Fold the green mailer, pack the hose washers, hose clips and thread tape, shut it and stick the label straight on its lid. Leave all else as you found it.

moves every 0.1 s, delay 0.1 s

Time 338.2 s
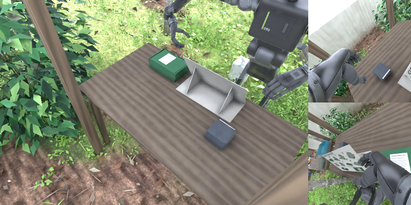C551 R545706547584528453445551433052t514514625i521580626m504581625r487581622l473583609e577658631 L620673405476597505591521536057t515489624i521418625m504417625r487417622l472414609e724667419

hold
hold
hold
hold
hold
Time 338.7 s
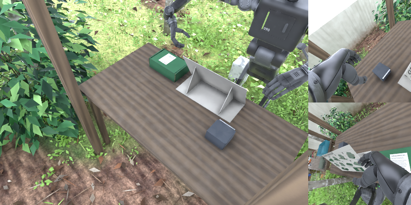C551 R545706547584528453445551433052t514514625i521580626m504581625r487581622l473583609e577658631 L620673405476597505591521536057t515489624i521418625m504417625r487417622l472414609e724667419

done
